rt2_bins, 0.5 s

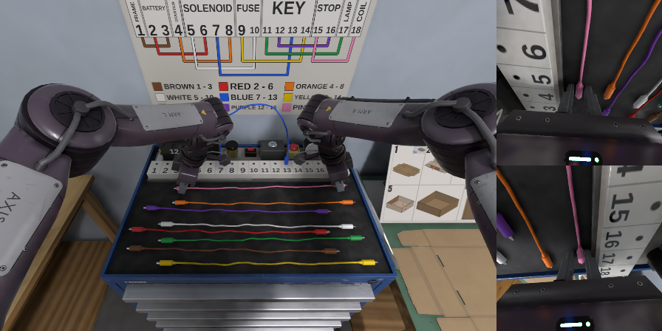R 610 -273 15, 0 -38 -93, 100 0 0, 18. L 602 197 15, -1 37 -93, -100 -2 0, 18. Base. Head 0 46. Camera 138 0 584, 70 0 -72, 0 -100 0

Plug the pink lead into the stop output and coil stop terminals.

0 128 128 128 128 128 128 255 128 128 128 128 128 128 252 128 128 128 128 128
